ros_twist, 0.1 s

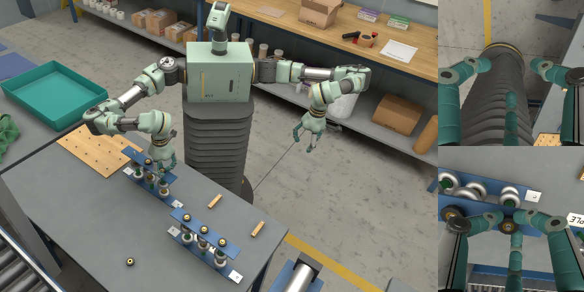R 431 -233 168, -1 0 -100, 86 51 -1, 22, tips 0 -20 146, 14 4 144, -13 18 146. L 376 332 237, 0 0 -100, 100 -9 0, 60, tips 0 37 146, 33 -19 146, -33 -19 147. Base. Camera 1282 -139 1136, -70 9 -70, 8 100 5

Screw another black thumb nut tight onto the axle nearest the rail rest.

right_twist: {linear: {x: 0.001, y: -0.005, z: -0.002}, angular: {x: -0.02, y: -0.02, z: 0.00}}
right_gripper: {position: 0.027}
right_thumb: {thumb_x: 0.000, thumb_y: -0.012, thumb_z: -0.003}
right_index: {index_x: 0.012, index_y: 0.012, index_z: -0.002}
right_middle: {middle_x: -0.012, middle_y: 0.010, middle_z: 0.000}
left_twist: {linear: {x: 0.000, y: 0.000, z: 0.000}, angular: {x: 0.00, y: 0.00, z: 0.00}}
left_gripper: {position: 0.060}
left_thumb: {thumb_x: 0.000, thumb_y: 0.000, thumb_z: 0.000}
left_index: {index_x: 0.000, index_y: 0.000, index_z: 0.000}
left_middle: {middle_x: 0.000, middle_y: 0.000, middle_z: 0.000}
cmd_vel: {linear: {x: 0.000, y: 0.000}, angular: {z: 0.00}}
